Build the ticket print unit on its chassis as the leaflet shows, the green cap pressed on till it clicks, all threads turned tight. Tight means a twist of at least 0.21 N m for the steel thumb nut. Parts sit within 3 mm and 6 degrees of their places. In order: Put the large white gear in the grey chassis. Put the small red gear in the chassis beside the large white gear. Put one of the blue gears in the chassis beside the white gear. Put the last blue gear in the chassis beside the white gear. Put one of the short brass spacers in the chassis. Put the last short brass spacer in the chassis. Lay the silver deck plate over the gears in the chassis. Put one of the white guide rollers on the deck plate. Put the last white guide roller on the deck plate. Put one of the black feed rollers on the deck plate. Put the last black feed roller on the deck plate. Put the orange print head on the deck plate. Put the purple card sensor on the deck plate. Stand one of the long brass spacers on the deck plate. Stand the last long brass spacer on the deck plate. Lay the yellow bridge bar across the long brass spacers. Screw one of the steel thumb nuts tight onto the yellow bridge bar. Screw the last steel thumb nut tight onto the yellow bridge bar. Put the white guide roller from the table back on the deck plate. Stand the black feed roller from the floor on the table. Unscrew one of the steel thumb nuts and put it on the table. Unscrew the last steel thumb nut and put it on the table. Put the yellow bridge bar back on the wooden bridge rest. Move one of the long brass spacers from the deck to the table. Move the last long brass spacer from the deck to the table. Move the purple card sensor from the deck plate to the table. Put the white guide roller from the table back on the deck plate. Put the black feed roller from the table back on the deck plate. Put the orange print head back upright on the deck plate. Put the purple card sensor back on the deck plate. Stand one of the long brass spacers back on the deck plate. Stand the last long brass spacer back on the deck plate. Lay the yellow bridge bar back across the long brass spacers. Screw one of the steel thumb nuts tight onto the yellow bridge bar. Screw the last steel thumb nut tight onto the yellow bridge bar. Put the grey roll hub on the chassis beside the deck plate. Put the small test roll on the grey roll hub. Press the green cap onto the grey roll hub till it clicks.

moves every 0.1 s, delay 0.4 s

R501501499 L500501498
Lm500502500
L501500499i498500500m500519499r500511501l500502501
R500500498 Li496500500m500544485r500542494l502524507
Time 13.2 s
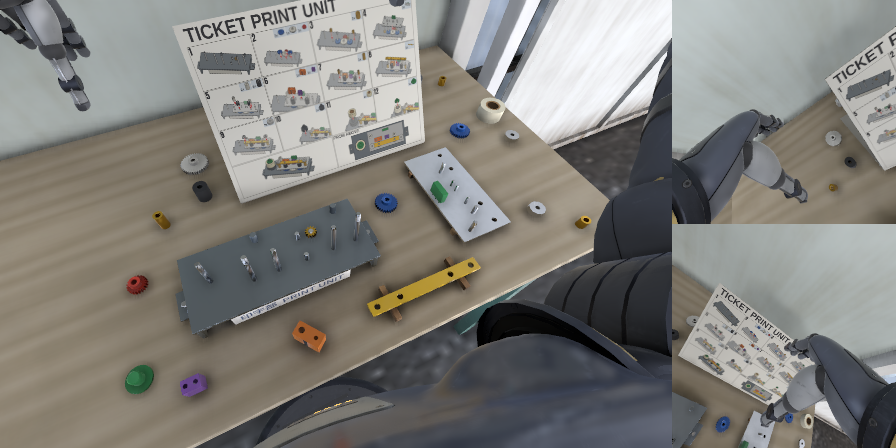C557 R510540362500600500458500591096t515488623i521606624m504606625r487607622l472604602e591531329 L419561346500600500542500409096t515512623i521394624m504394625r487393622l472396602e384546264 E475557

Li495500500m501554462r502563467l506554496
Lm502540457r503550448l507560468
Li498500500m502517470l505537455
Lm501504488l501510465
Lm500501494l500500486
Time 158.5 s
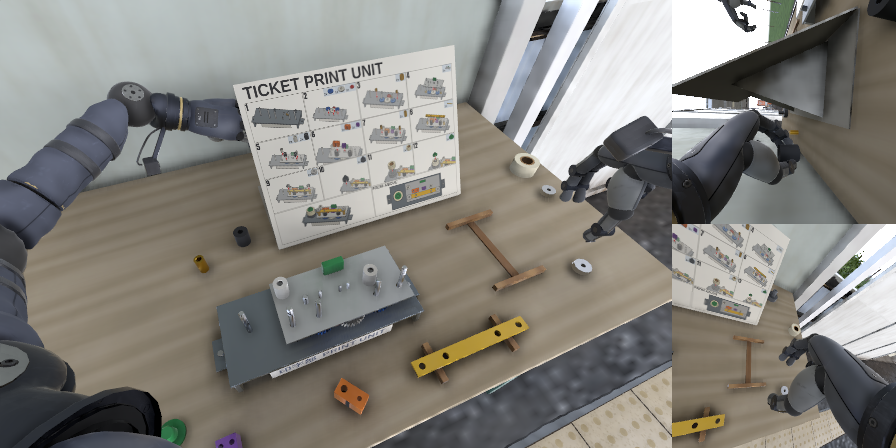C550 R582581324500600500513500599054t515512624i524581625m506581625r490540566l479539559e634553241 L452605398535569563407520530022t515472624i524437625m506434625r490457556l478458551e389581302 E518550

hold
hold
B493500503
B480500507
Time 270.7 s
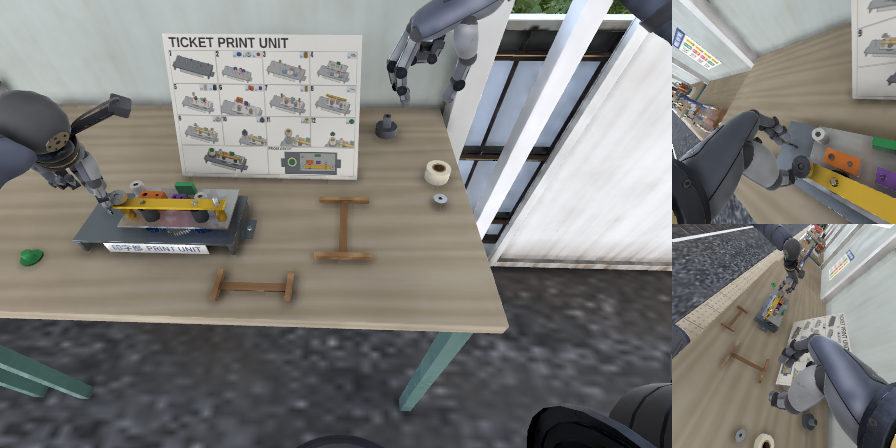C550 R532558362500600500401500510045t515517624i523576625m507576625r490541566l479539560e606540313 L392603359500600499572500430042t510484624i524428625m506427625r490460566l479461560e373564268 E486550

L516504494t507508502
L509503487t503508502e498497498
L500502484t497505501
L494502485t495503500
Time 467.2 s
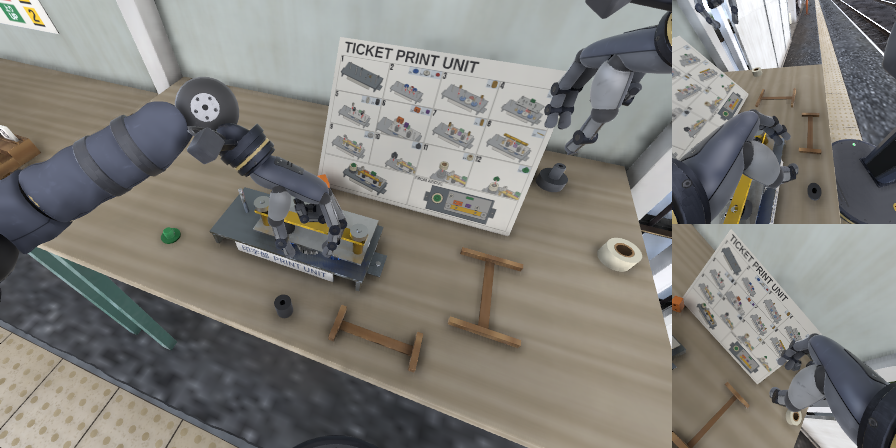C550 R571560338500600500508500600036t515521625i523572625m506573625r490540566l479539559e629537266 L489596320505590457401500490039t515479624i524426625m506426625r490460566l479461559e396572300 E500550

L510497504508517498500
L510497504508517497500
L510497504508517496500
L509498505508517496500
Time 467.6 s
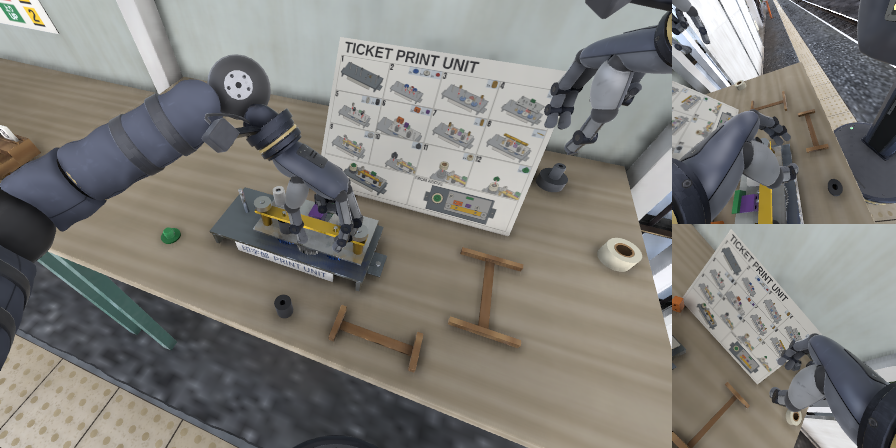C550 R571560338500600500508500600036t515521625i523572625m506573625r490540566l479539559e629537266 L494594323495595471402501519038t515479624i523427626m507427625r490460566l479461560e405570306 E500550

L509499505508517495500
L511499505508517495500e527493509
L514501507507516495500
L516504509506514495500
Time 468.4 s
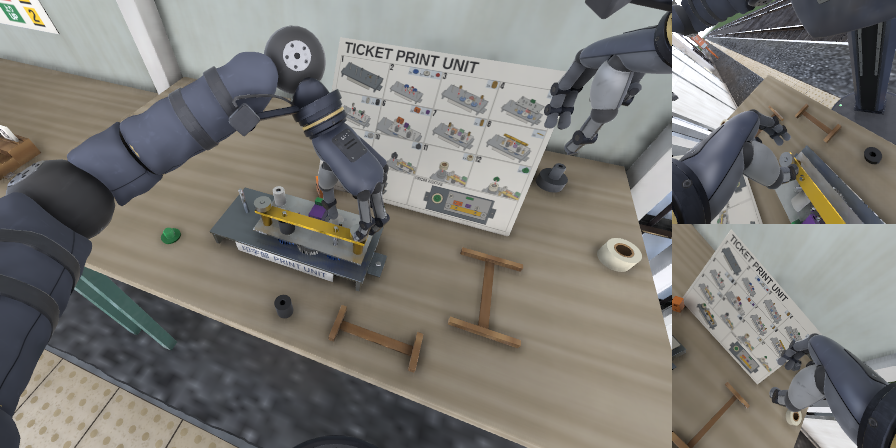C550 R571560338500600500508500600036t515521625i523572625m506573625r490540566l479539559e629537266 L504592330497600496424500565038t515480624i524426625m507427625r490460566l479461560e421567313 E500550

hold
hold
L498506499
L497512499
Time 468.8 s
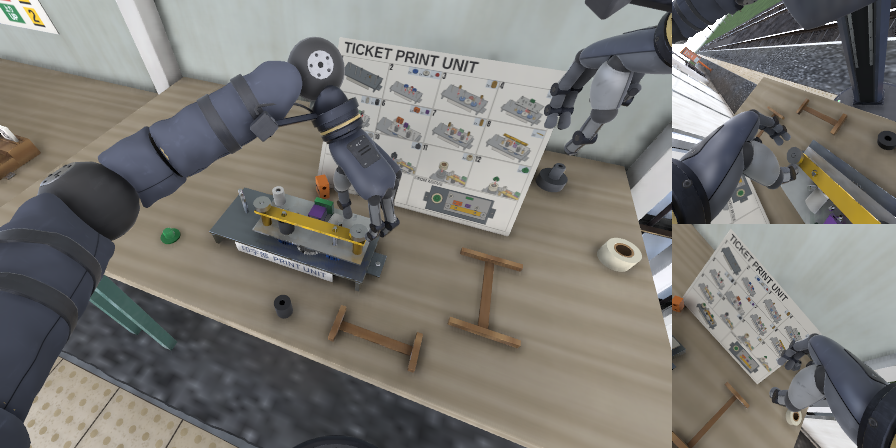C550 R571560338500600500508500600036t515521625i523572625m506573625r490540566l479539559e628537266 L509597333499600499429500571038t515480624i524426625m507427625r490460566l479461560e426568313 E500550

L497515499
L497513499
hold
L499503498
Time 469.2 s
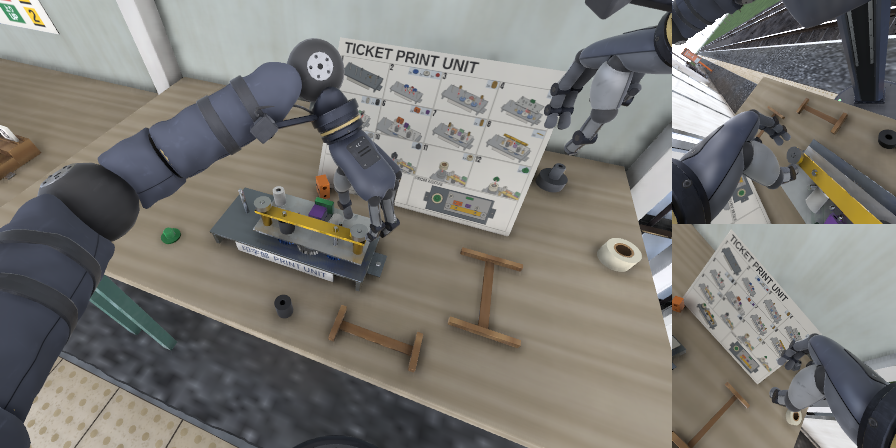C550 R571560338500600500508500600036t515521625i523572625m506573625r490540566l479539559e629537266 L509597333500600500430500571038t515480624i524426625m507427625r490460566l479461560e426569313 E500550

L499501498
hold
Lt500496500i500504500m500504500
Lt500489500i500511500m500511500
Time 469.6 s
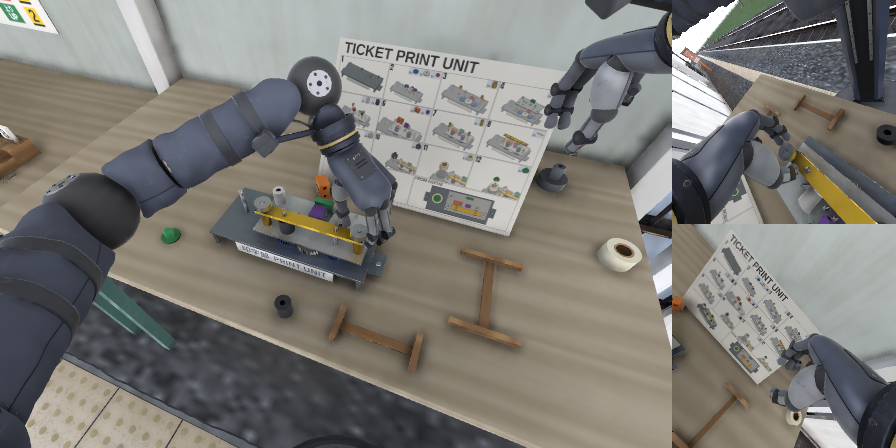C550 R571560338500600500508500600036t515521625i523572625m506573625r490540566l479539559e629537266 L508602333500600500430500571038t515480624i524426625m507427625r490460566l479461560e425572313 E500550

Lt500492499i500504499m499503499r500500499l500500499
Lt500499500i500502500m500502500r499500500l501500500
Lt500495499i499504499m500504499
Lt502482495i499511498m500510497r500500498l500500498
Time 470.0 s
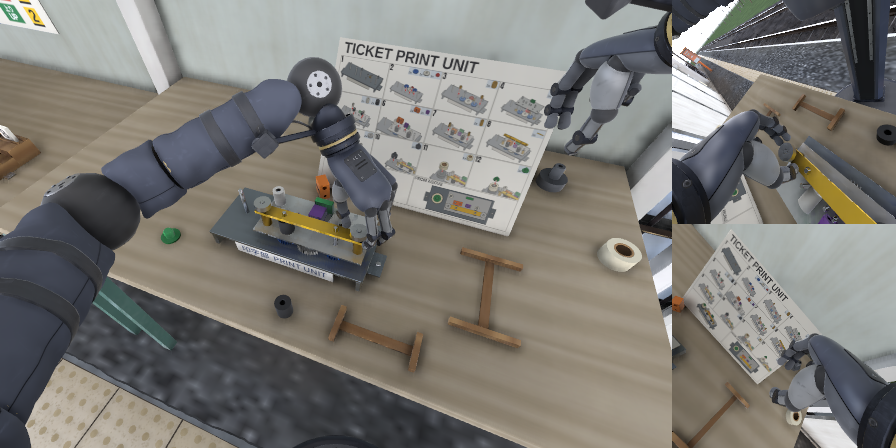C550 R571560338500600500508500600036t515521625i523572625m506573625r490540566l479539559e629537266 L508602333500600500430500571034t515478624i524429625m507429625r490460566l479461560e425572312 E500550

Lt503471489i498516495m499515494r500500497l500500497
Lt503470489i498516495m499516494l501500497
Lt503471489i498516495r500500497l501499497
Lr500500497
Ll500500498
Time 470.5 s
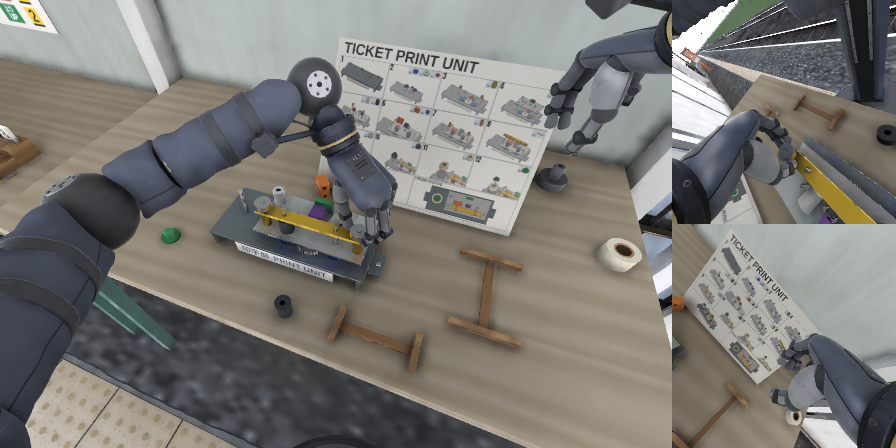C550 R571560338500600500508500600036t515521625i523572625m506573625r490540566l479539559e629537266 L508602333500600500430500571023t515472624i523434625m507433625r490460565l479461559e425572313 E500550

Lr500499497l500500498
Lt502473489i497514495m499514494l500500498
L498500499500499500500t501474490m500513495r500499497l500499498
L498500499500491500500t501475491l500499498
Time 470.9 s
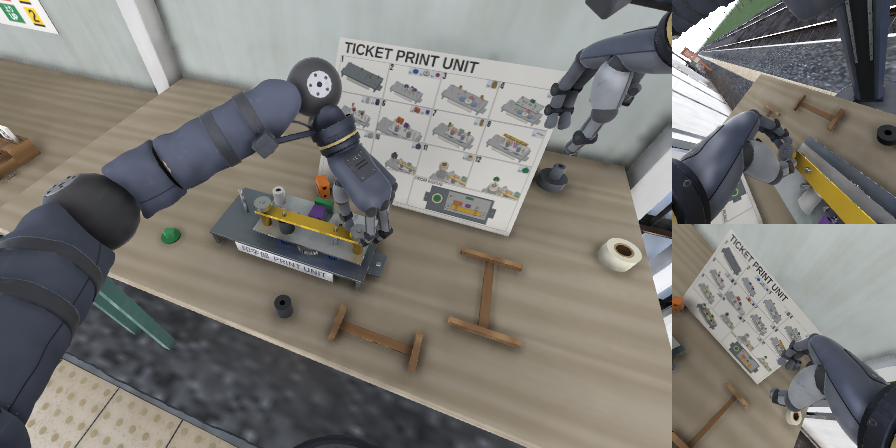C550 R571560338500600500508500600036t515521625i523572625m506573625r490540566l479539559e629537266 L508602333500600500429500571021t516471624i524435625m506434625r490460562l479460556e425572312 E500550

L498500499500483500500r500499498
L497500499500480500500i498514496l500499499e491499498
L498500499500479500500
L498500500501478500500t506476491i498513496r500499499
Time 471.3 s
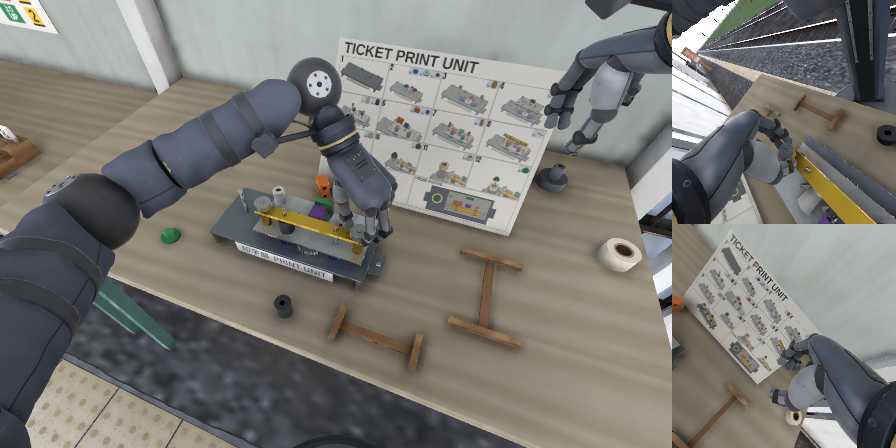C550 R571560338500600500508500600036t515521625i523572625m506573625r490540566l479539559e629537266 L508602333500600500429500570021t516471624i524435625m506434625r490459558l478460553e425572312 E500550

L498500500501480500500t508477492i498512496
L498500500500487499500t510478492i497511496
Lt511479493m498514494
L499501501500498500500t512480493i497510496
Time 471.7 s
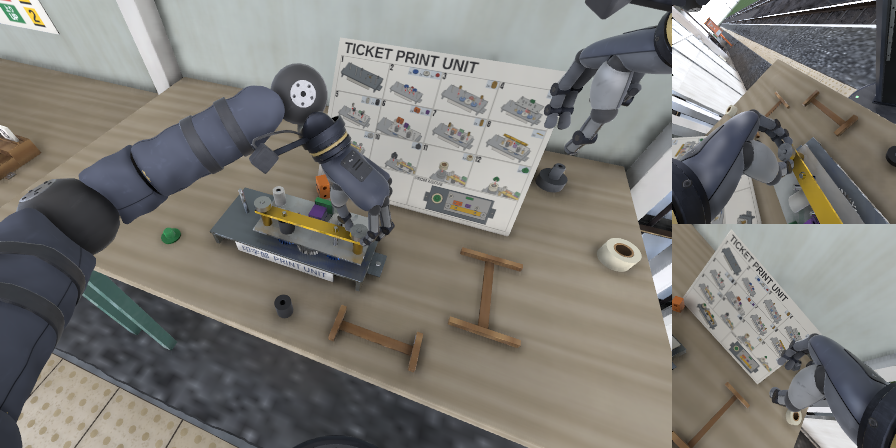C550 R571560338500600500508500600036t515521625i523572625m506573625r490540566l479539559e629537266 L508602333500600499413500549021t511470623i524436625m507433625r490458556l478458551e418572311 E500550

Li497510497
Lt513479493
L498500501501498500500t513475491i497512496m499515494
L498500501501493500500
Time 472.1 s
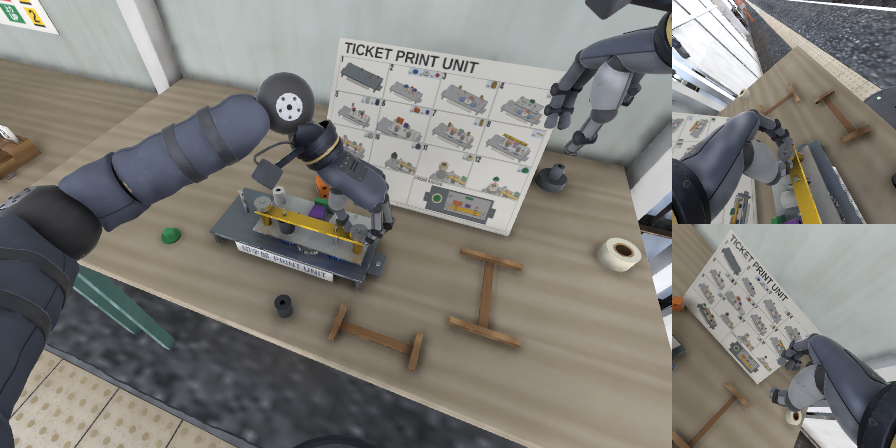C550 R571560339500600500508500600036t515521625i523572625m506573625r490540566l479539559e629537266 L508602333501600499405501532021t509470623i525437625m507432626r490457556l478458551e414573309 E500550

L498501500500486500500
L498501500500483500500
L498500499500484500500t510476491
L498500499500489500500
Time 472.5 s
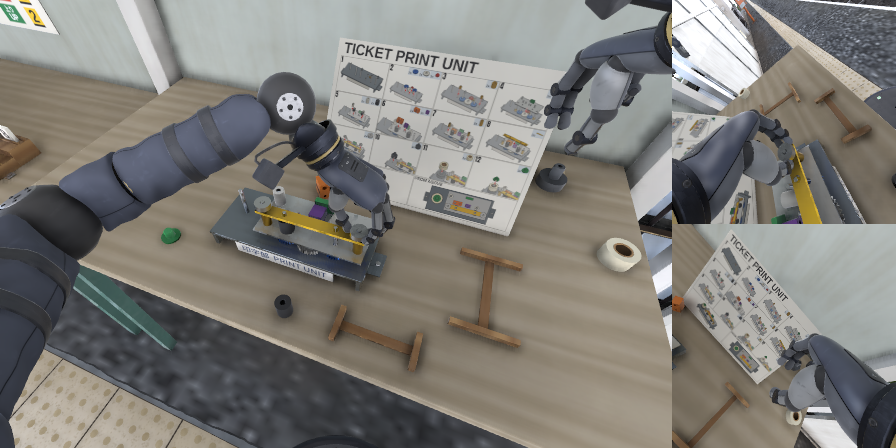C550 R571560338500600500508500600036t515521625i523572625m506573625r490540566l479539559e629537266 L508602333500600499405500531021t511470623i524436625m506433625r490457556l478458551e414573309 E500550

hold
Lt506477492i497515495m501512495
hold
L498501498501498500500t504476492
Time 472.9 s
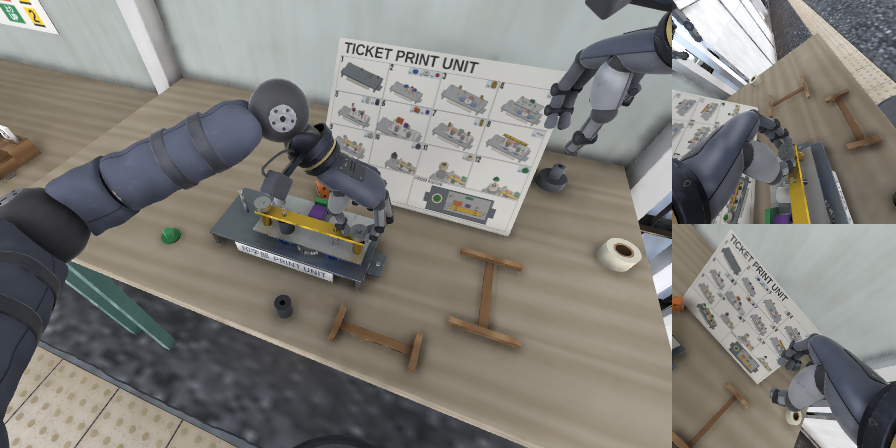C550 R571560338500600500508500600036t515521625i523572625m506573625r490540566l479539559e629537266 L508602333500600499401500512021t515470624i524435625m505434625r490457556l478458551e411573308 E500550

L497501498501491500500
L497501498500484500500e501495502
L498501498500480500500t503477492
L498501498500480500500
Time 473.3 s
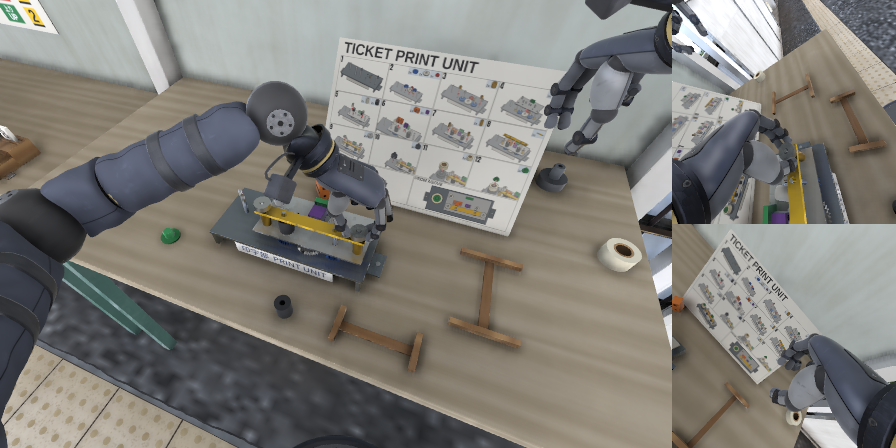C550 R571560338500600500508500600036t515521625i523572625m506573625r490540566l479539559e629537266 L508602333500600499400500507021t518470624i523434625m505435625r490457556l478458551e410573307 E500550

L498500498500487500500
hold
hold
L497501498500480501500
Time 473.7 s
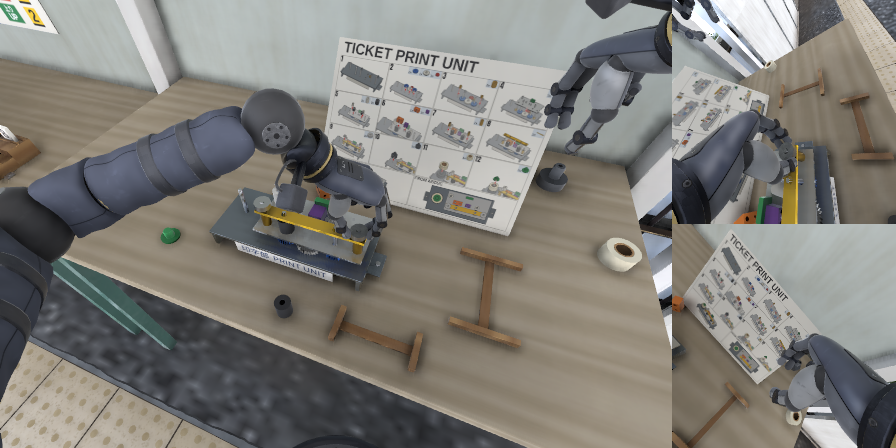C550 R571560338500600500508500600036t515521625i523572625m506573625r490540566l479539559e629537266 L508602333500600500401500488021t517470624i523434625m506435625r490457556l478458551e407572307 E500550

L498501497500460501500
L498501497500451500500t502477492
L498501497500449500500
L499501497501449500500
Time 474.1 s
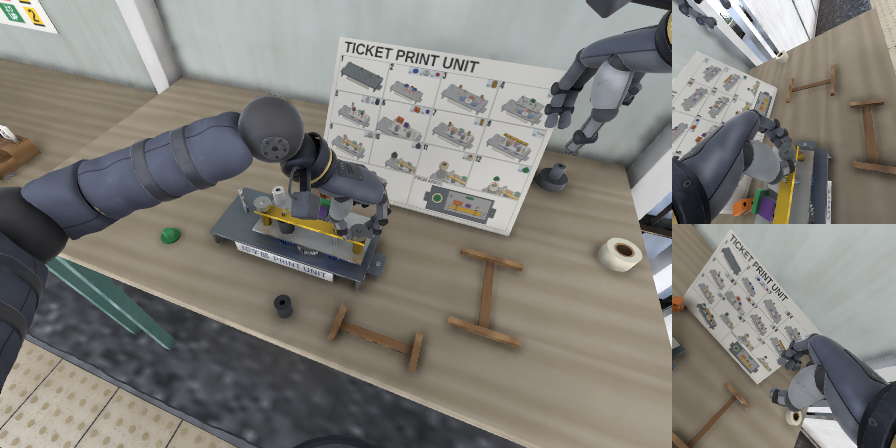C550 R571560338500600500508500600036t515521625i523572625m506573625r490540566l479539559e629537266 L508602333501600500403500477021t517470624i523434625m506435625r490457556l478458551e406571306 E500550

L499501497501451500500
L499501497501467500500t501477492i498516495
hold
hold
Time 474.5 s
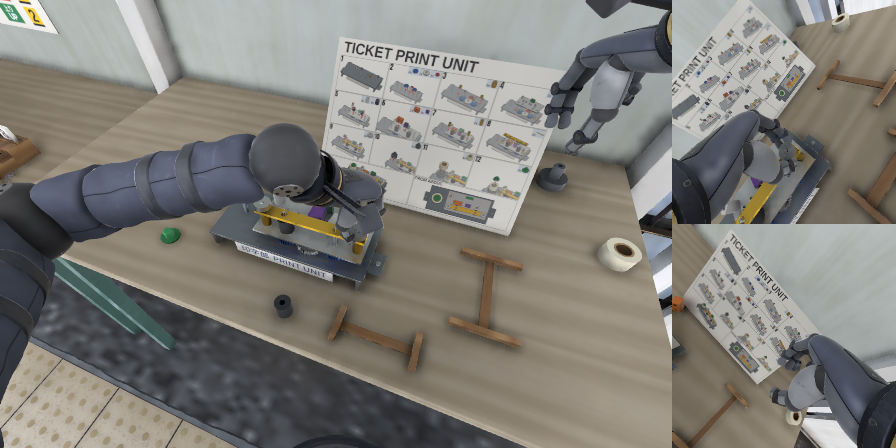C550 R571560338500600500508500600036t515521625i523572625m506573625r490540566l479539559e629537266 L508602332500600499436500423021t517470624i523434625m506435625r490457556l478458551e410571308 E500550

hold
L498501499t501481494i498512496m500510496
Lt500493498i499505499m500504499
Lt500501500i500499500m500499500
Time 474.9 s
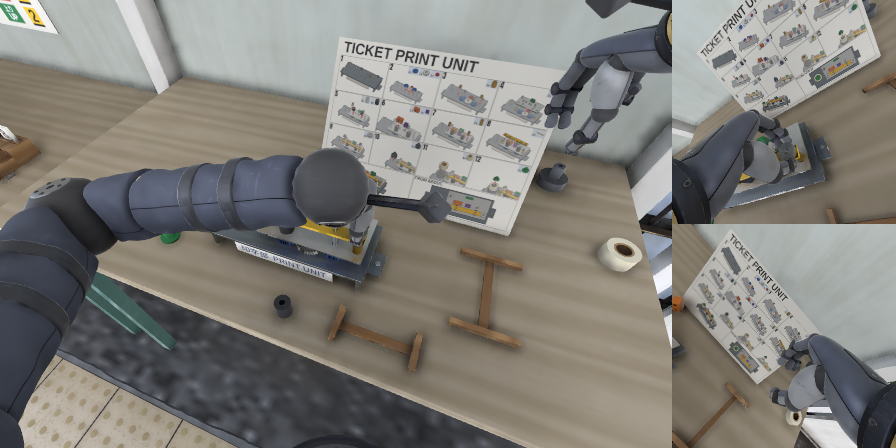C550 R571560338500600500508500600036t515521625i523572625m506573625r490540566l479539559e628537266 L508602332501600501479501402021t516470624i524434625m506435625r490457556l478458551e421572311 E500550

Lt500502500i500498500m500498500
Lt500503500i500497500m500497500
L499500499t500503500i500496500m500496500
Lt499506500i499494500m500494500r500502503l500500502
Li499496500m500496500r500502506l501502505
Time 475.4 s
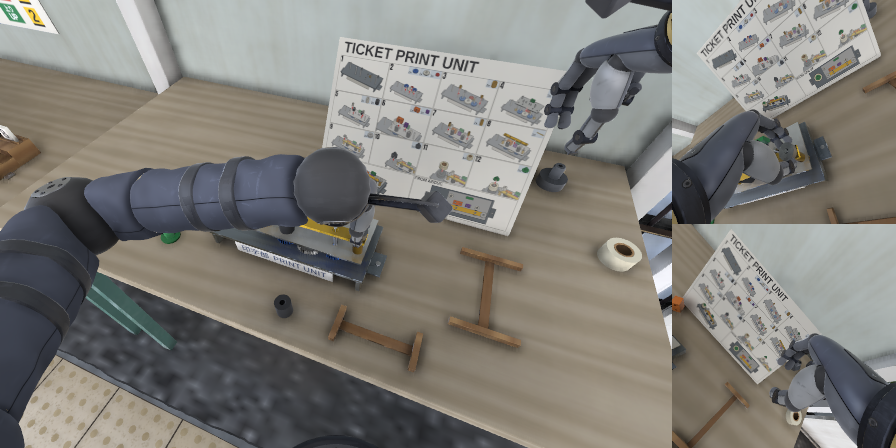C550 R571560338500600500508500600036t515521625i523572625m506573625r490540566l479539559e629537266 L508602332500600501479501402022t516471624i524434626m506434625r490457556l478458551e421572311 E500550

Li500499500r500502506l500501503
Lm501500500r500500503l501502505
L500501500r500500502
L507501505r500500502
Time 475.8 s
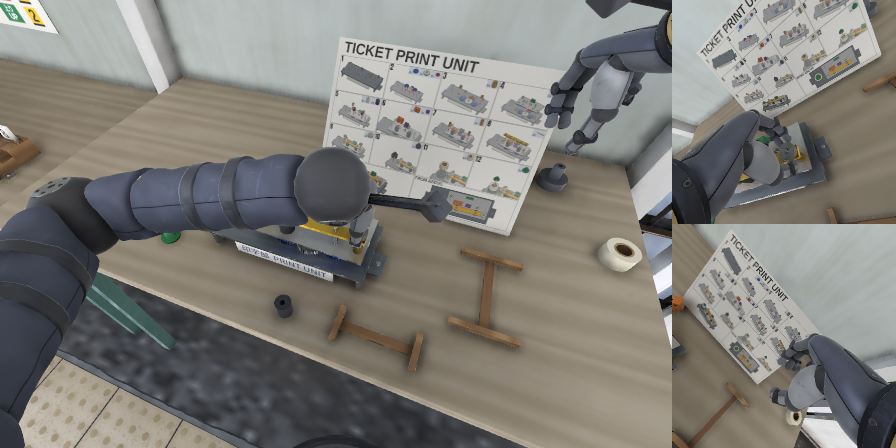C550 R571560338500600500508500600036t515521625i523572625m506573625r490540566l479539559e629537266 L508602332500600501479501402032t516476624i524428626m506429625r490458557l478458552e421572311 E500550

L513501511r500500502l500500502
L513500514r500500502
L507500515500499500500r500500502
L500500516t499494500
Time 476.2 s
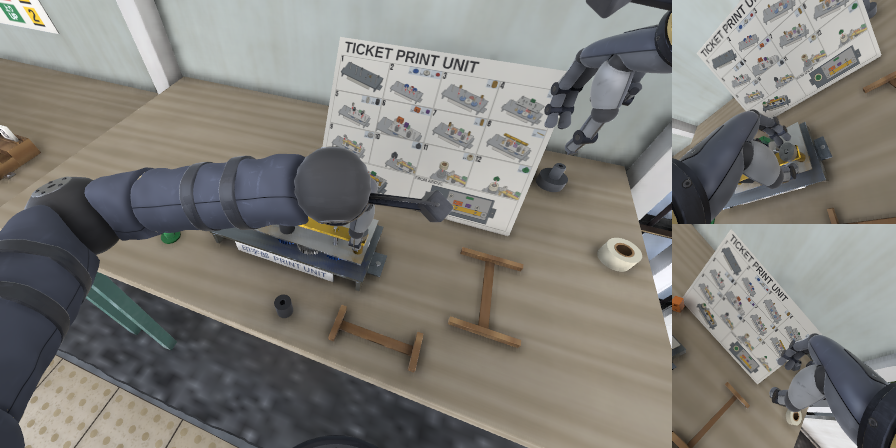C550 R571560338500600500508500600036t515521625i523572625m506573625r490540566l479539559e629537266 L508602333500600501479501402037t516479624i524427626m506427625r490460562l479461557e421572311 E500550

L492500516t497492500
L485500512t495491499
L480501506t491492499
L478501498
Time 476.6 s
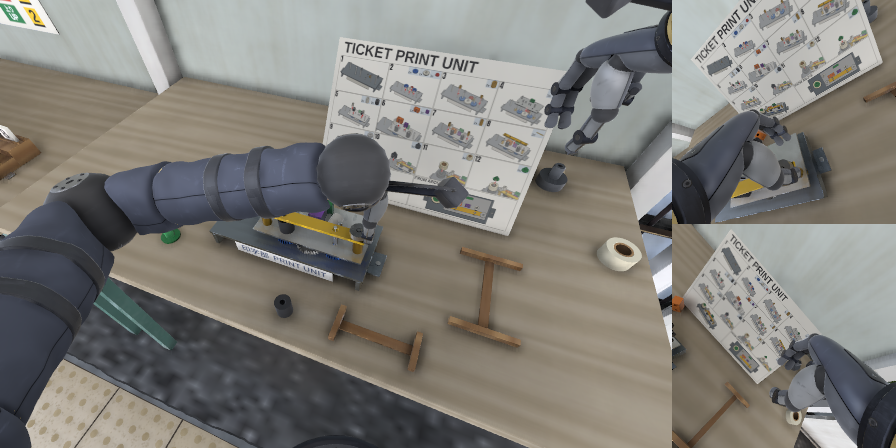C550 R571560339500600500508500600036t515521625i523572625m506573625r490540566l479539559e628537266 L513602338500600500479500402043t517485625i524427626m507427625r490460565l478461559e426572313 E500550

L480502490t488504500e490499498
L488502484t491509501e498498500
L497501481t495511501
L505501483t500507501
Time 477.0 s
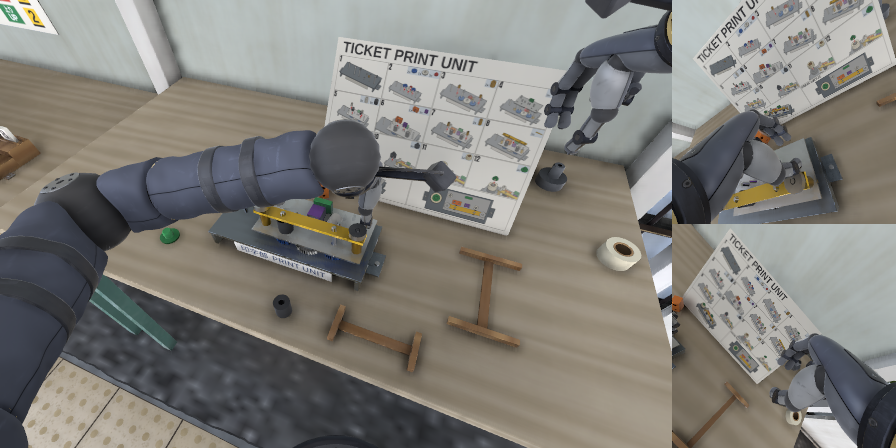C550 R571560338499600500508500600036t515521625i523572625m506573625r490540566l479539559e628537266 L510602343500600500480501402030t522472623i524427626m507427625r490460566l479461559e422571312 E500550

L511501488t503505501
L514501494t505503501
L514500501t506500500
L511500508t506497500
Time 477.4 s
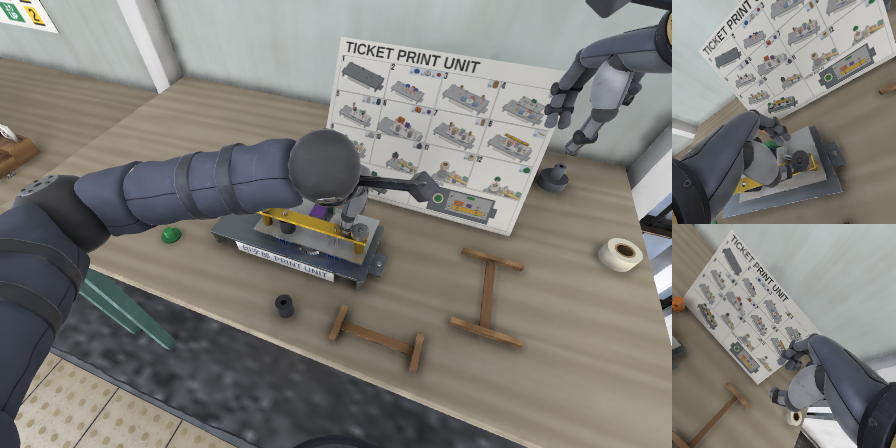C550 R571559338500600500508500600036t515521625i523572625m506573625r490540566l479539559e629537266 L506602338500600501479501402035t509477624i524427626m507427625r490460566l479461559e419571311 E500550

L507500513t505494500
L500500515t502492499
L493500516t500490499
L485500512t497490499
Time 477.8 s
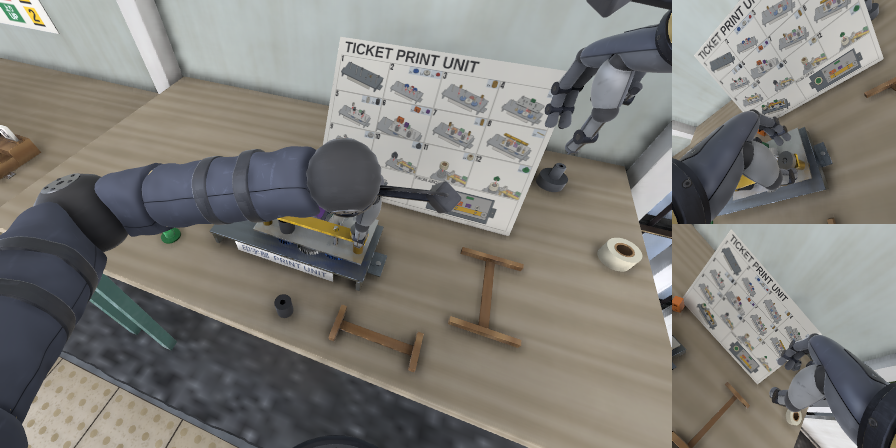C550 R571559338500600500508500600036t515521625i523572625m506573625r490540566l479539559e629537266 L511602335500600500479500402043t511485625i524427626m507427625r490460566l479461559e425572312 E500550

L480500507t493491499
L478501499t491496500
L480502491t489502500
L488502484t490508501
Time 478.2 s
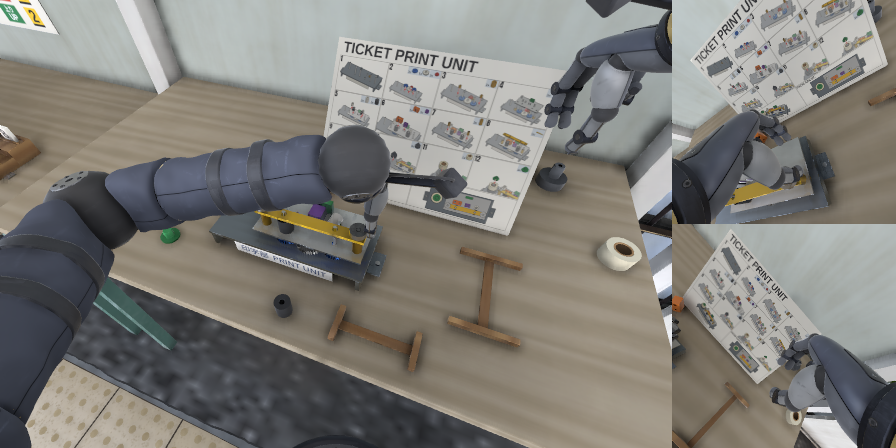C550 R571560338500600500508500600036t515521625i523572625m506573625r490540566l479539559e628536266 L513602341500600500479500402041t522483625i524427626m507427625r490460566l479461559e425571313 E500550

L496502481t492512502e504499501
L505502482t496514502
L511501486t501513502
L515501493t504508501
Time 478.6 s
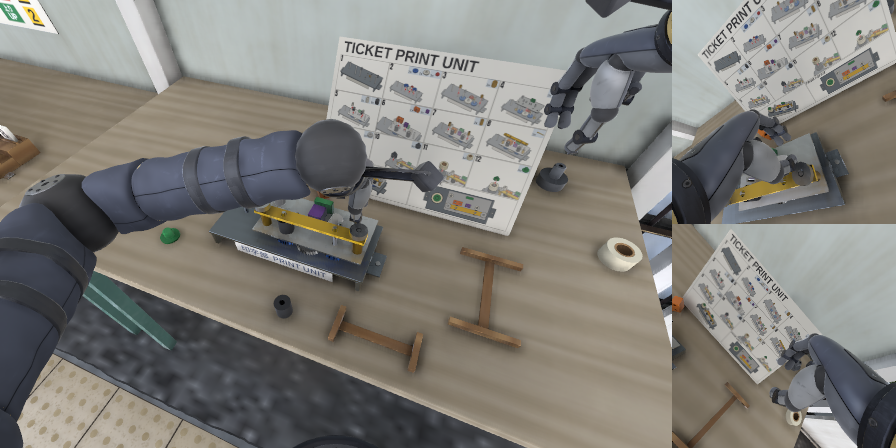C550 R571560338500600500508500600036t515521625i523572625m506573625r490540566l479539559e629536266 L507601342500600501480501402025t518467622i524427626m507427625r490460566l479461559e420571311 E500550

L514500500t506503501
L511500507t506499500
L506500512t505496500
L499500515t503493499
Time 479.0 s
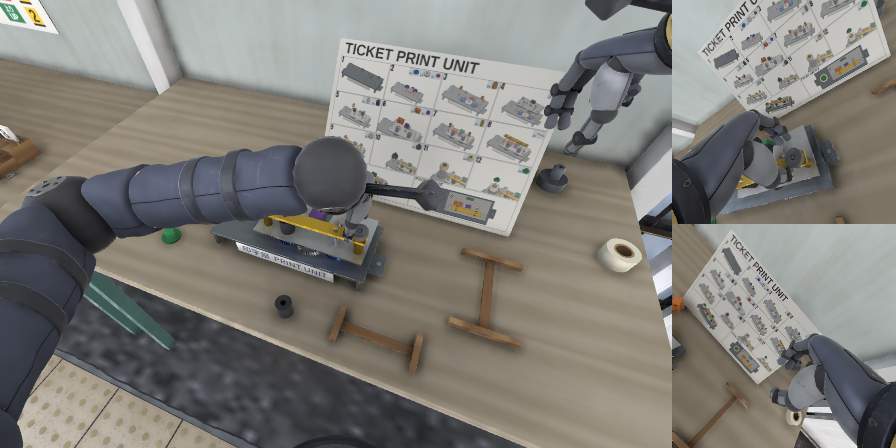C550 R571560338500600500508500600036t515521625i523572625m506573625r490540566l479539559e629537266 L508602336500600500479500402040t507482624i524427626m507427625r490460566l479461559e421572312 E500550

L493501515t501490499
L486501512t497488499
L481501506t493489499
L478501500t492489499
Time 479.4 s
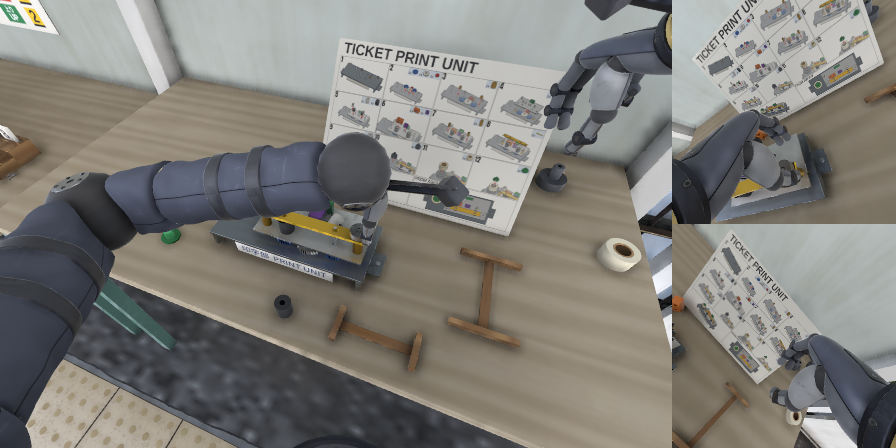C550 R571560338500600500508500600036t515521625i523572625m506573625r490540566l479539559e629537266 L513602338500600500479500402047t516489625i524427626m507427625r490460566l479461559e426572313 E500550

L478501494t486491499
L482501488t482498500
L489501482t482508502e502498501
L501502480t482516503e510499503
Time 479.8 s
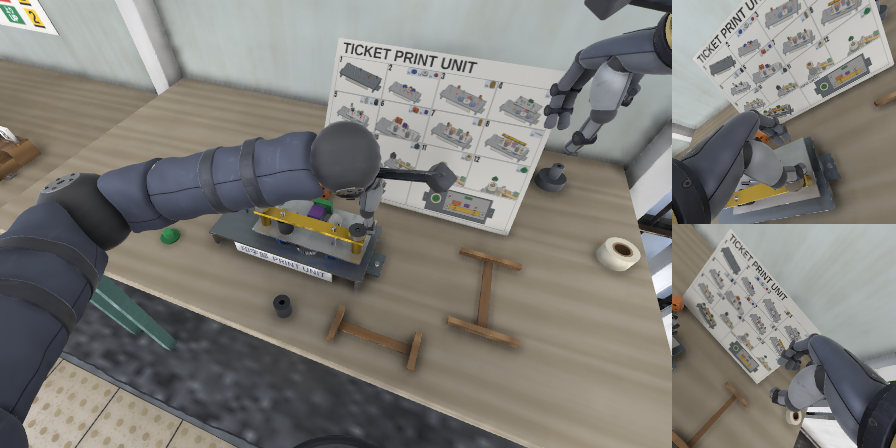C550 R571560338499600500508500600036t515521625i523572625m506573625r490540566l479539559e628537266 L511602342501600500479500402041t530483624i524427626m507427625r490460566l479461559e423572312 E500550

L509502481t488521504e516498505
L508503483t495519503e515502503
L502502487t501512502e510501502
L498501492t508503501
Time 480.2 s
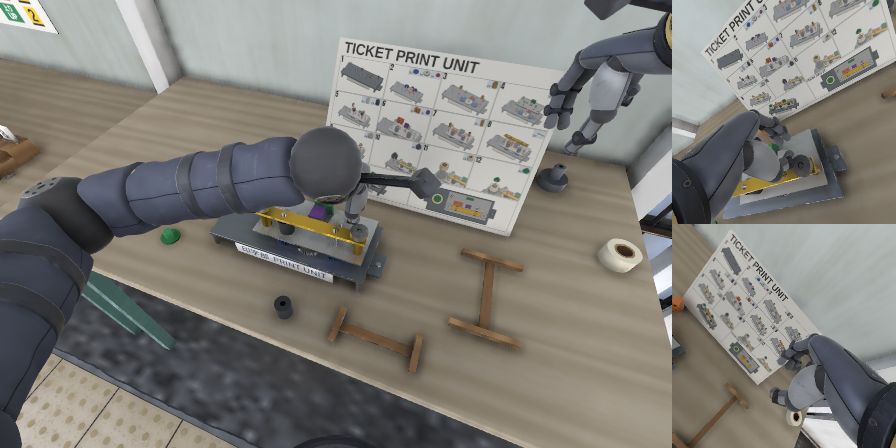C550 R571560338500600500508500600036t515521625i523572625m506573625r490540566l479539559e629537265 L506601339501600501480501402019t516461620i524427626m507427625r490460566l479461559e420572310 E500550

L496501496t510497501
Lt509495500
hold
hold
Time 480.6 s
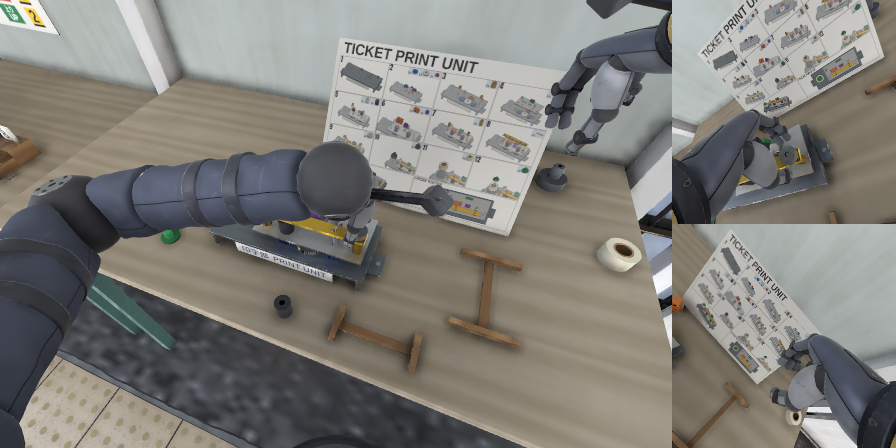C550 R571560338499600500508500600036t515521625i523572625m506573625r490540566l479539559e628537266 L508602333500600500479501402041t504483624i524427626m507427625r490460566l479461559e421572312 E500550

hold
hold
L499500498
hold
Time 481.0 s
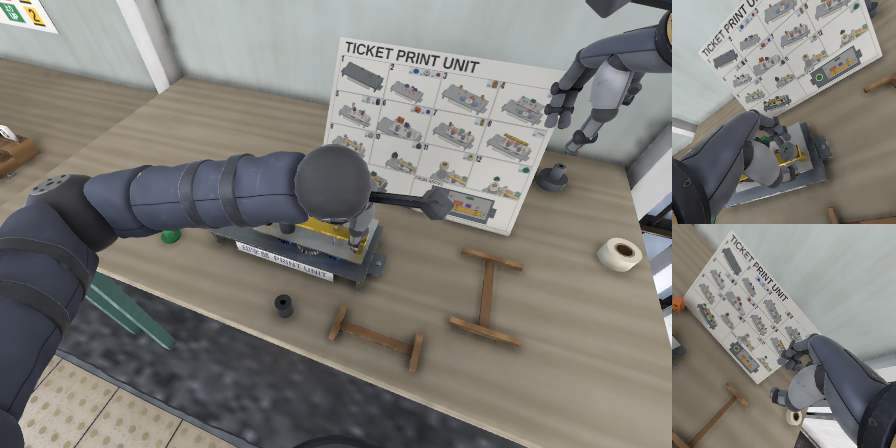C550 R571559338500600500508500600036t515521625i523572625m506573625r490540566l479539559e629537266 L508601333500600500479500402038t514480625i524427626m507427625r490460566l479461559e422572312 E500550

hold
hold
L507501506
L515501512
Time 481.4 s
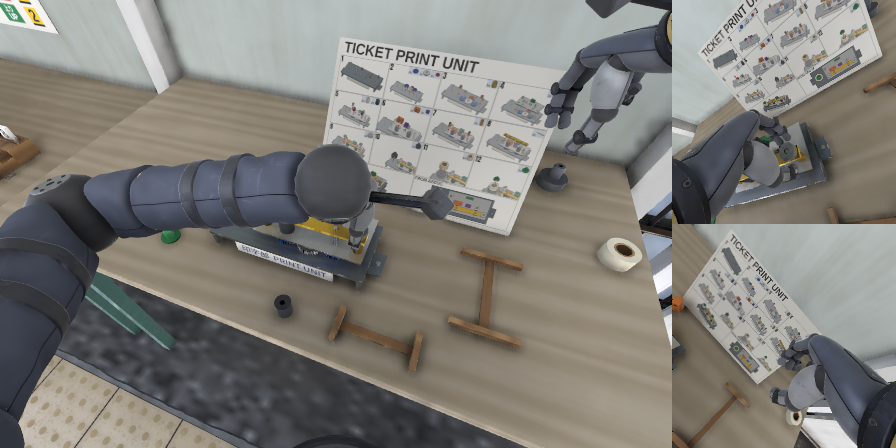C550 R571560338500600500508500600036t515521625i523572625m506573625r490540566l479539559e629537266 L508601332500600500479500402037t515480624i524427626m507427625r490460566l479461559e422572312 E500550

L515501514
L508500515
L499500516t499495500
L492500514
L485501510t497496499
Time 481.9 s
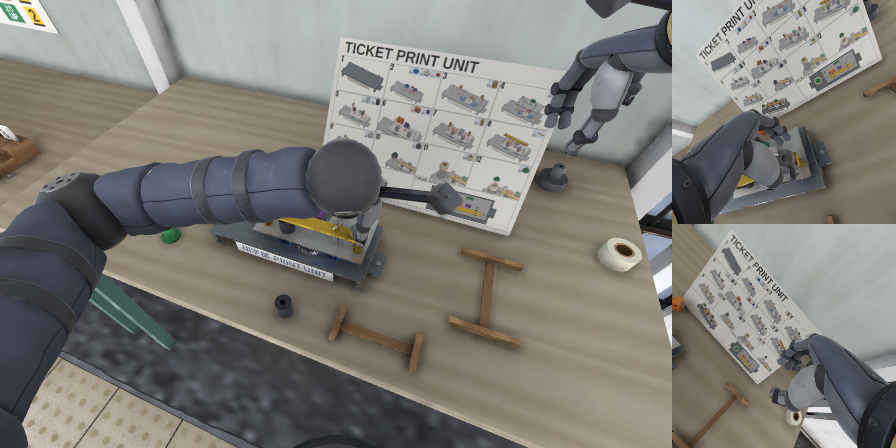C550 R571559338500600500508500600036t515521625i523572625m506573625r490540566l479539559e629537266 L512602335500600500479500402040t515482625i524427626m507427625r490460566l479461559e425571313 E500550

L481501505t493496499
L479501498t489499499
L481502490t489504500
L487503483t490509501
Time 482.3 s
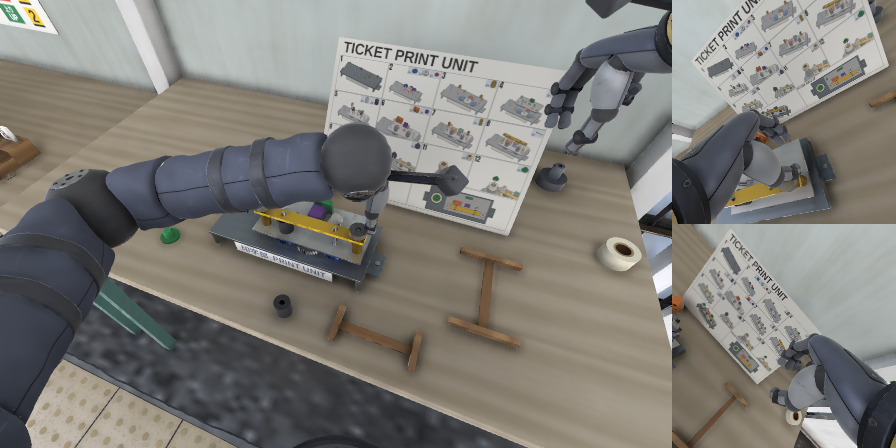C550 R571560338500600500508500600036t515521625i523572625m506573625r490540566l479539559e628537266 L513601341500600500479500402039t520481625i524427626m507427625r490460566l479461559e426571313 E500550

L495503480t494512502
L505502481t499513502
L512501486t503510501
L515501494t505505501e522496506
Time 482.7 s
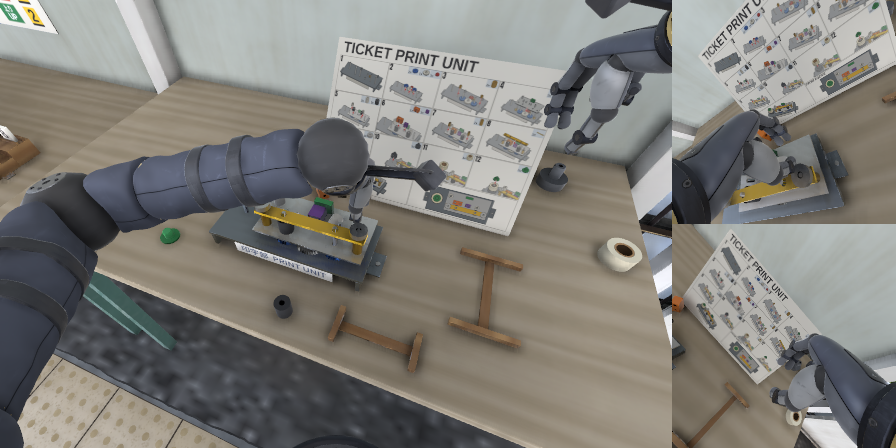C550 R571560338500600500508500600036t515521625i523572625m506573625r490540566l479539559e629536266 L507601342500600501480501402026t515469622i524427626m507427625r490460566l479461559e420571311 E500550

L514501501t506501501
L510500507t505498501
L506500512t504495500
L499500514t502493500
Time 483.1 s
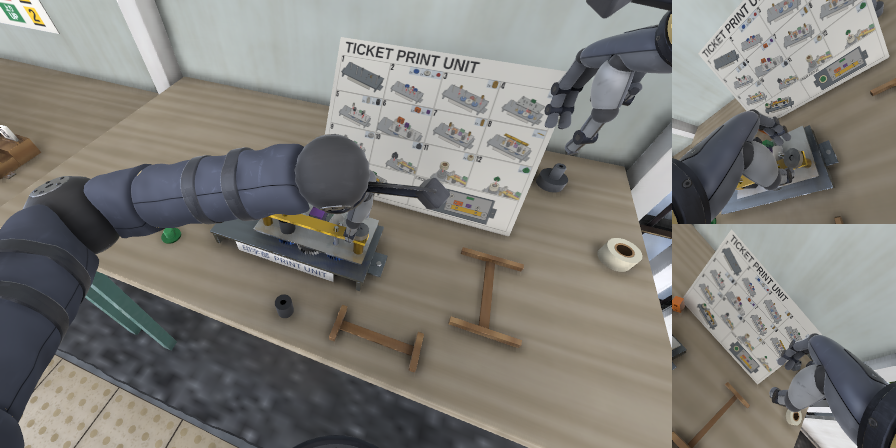C550 R571559338500600500508500600036t515521625i523572625m506573625r490540566l479539559e629537266 L509601336500600500479501402041t508483624i524427626m507427625r490460566l479461559e422572312 E500550

L493500514t500491499
L486500511t497490499
L481501506t494491499
L479501499t491494499
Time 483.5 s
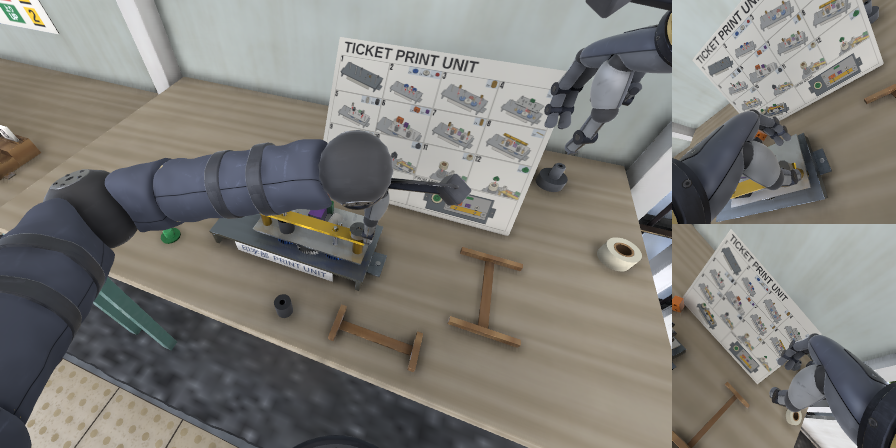C550 R571560338500600500508500600036t515521625i523572625m506573625r490540566l479539559e629537266 L513601337500600500479500402046t515488625i524427626m507427625r490460566l479461559e427571313 E500550

L480502491t488501500
L487503483t488507500
L495503480t491512501
L505502481t496514502
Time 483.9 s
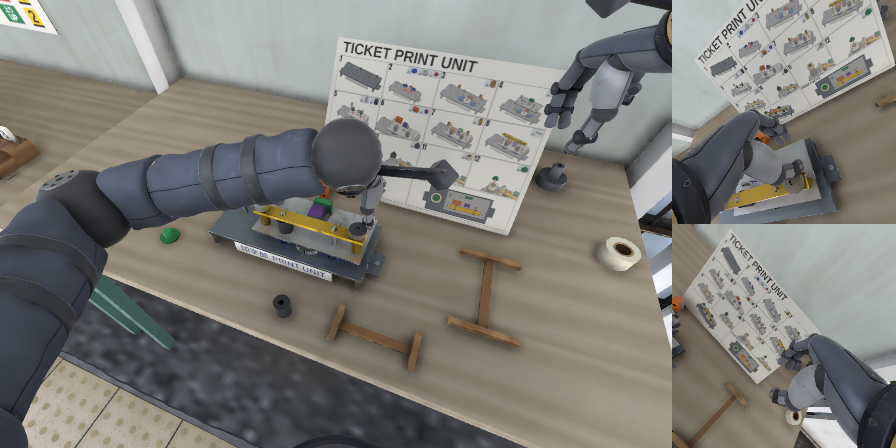C550 R571560338499600500508500600036t515521625i523572625m506573625r490540566l479539559e628537266 L510601343501600501480501402033t524475624i524427626m507427625r490460566l479461559e423571312 E500550

L512501485t501514502
L516501491t505510502
L516501499t509504501e522495506
L512501507t508499501
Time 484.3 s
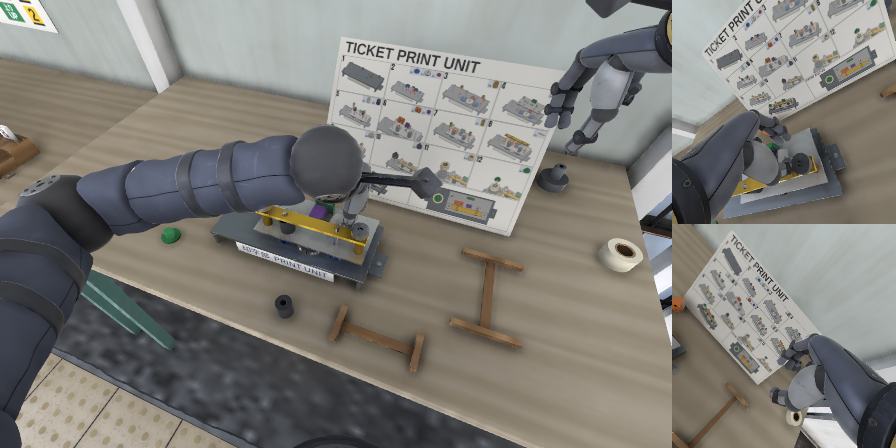C550 R571559338500600500508500600036t515521625i523572625m506573625r490540566l479539559e629537266 L507601339501600501480501402028t509470622i524427626m507427625r490460566l479461559e420571311 E500550

L506500512t506496500
L499500514t503494500
L492500514t500492500
L486501510t498491500
